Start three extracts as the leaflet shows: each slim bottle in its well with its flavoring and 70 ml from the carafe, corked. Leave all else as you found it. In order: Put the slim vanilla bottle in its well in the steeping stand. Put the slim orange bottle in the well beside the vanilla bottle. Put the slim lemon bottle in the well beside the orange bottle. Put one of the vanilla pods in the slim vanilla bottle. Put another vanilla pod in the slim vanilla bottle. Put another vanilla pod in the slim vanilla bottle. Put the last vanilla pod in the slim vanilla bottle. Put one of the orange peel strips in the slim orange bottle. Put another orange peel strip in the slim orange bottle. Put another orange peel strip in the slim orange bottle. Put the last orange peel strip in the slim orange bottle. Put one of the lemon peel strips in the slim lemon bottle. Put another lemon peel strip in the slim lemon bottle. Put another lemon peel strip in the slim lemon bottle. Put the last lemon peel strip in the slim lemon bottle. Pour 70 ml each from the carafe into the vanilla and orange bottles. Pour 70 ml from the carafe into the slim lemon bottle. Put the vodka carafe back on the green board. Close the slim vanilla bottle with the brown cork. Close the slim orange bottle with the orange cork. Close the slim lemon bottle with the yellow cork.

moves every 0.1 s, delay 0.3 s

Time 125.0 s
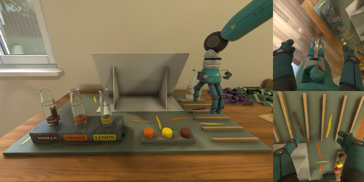C521 R570556349501600493508493401103t500440646i512560646m488560646e605449309 L443468285500600500570500572126t500575645i512426647m488426647e419436219 E454521

R501512502501500500500
R501516502
R501517501
R500516500
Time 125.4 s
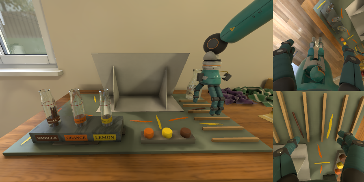C521 R571559350501600493508493401103t500440646i512560646m488560646e605451310 L443468285500600500570500572126t500575645i512426647m488426647e419436219 E454521

R500512500
R500507500
hold
R501501500
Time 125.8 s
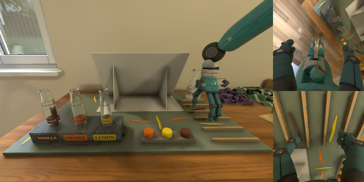C521 R571566350500600493508493401103t500440646i512560646m488560646e605456312 L443468285500600500570500572126t500575645i512426647m488426647e419436219 E454521

hold
R500500500
hold
hold
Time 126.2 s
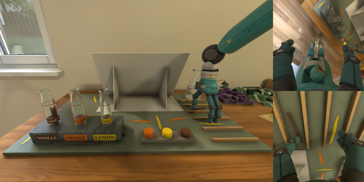C521 R571567350501600493508493401103t500440646i512560646m488560646e605457313 L443468285500600500570500572126t500575645i512426647m488426647e419436219 E454521

R500501500
R500502500
R500502500
R500502500
hold
R500502500
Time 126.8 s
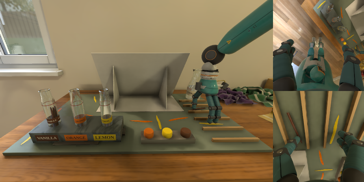C521 R571567350501600493508493401103t500440646i512560646m488560646e605457313 L443468285500600500570500572126t500575645i512426647m488426647e419436219 E454521

R501502500
R504501500
R508501501
R512502503
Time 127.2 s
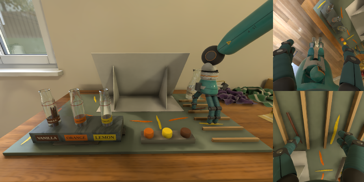C521 R571568350501600494508494401103t500439645i512560646m488560646e605457313 L443468285500600500570500572126t500575645i512426647m488426647e419436219 E454521

R515501504
R517500504
R517500504
R516501504
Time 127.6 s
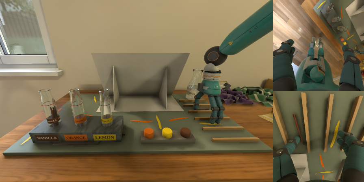C521 R576568351501600494508493401103t500439645i512560646m488560646e605457312 L443468285500600500570500572126t500575645i512426647m488426647e419436219 E454521

R516502504
R517502504
R518502504
R517502504
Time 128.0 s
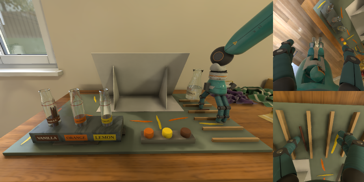C521 R583568353501600494508494401103t500439645i512560646m488560646e606455312 L443468285500600500570500572126t500575645i512426647m488426647e419435219 E454521

R517502504
R514502503
R510502501
R506502500
